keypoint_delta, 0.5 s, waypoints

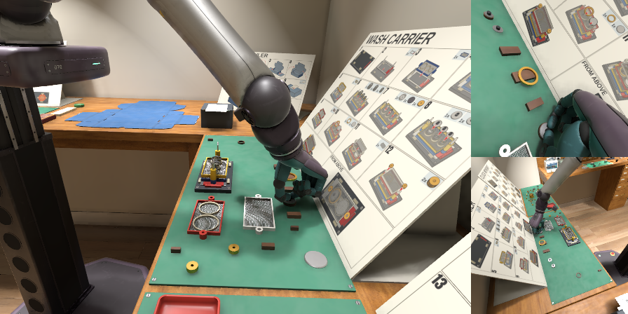R 122 299 469, -7 100 -5, 85 9 51, 0, tips 18 35 106, 19 54 107, 6 44 72, -10 40 64, -21 39 57. Base. Camera 1186, 1 39 92, 100 -3 0

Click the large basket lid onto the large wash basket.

R500491500t500503499i500497499m500500495r500500496l500501496 B500500500
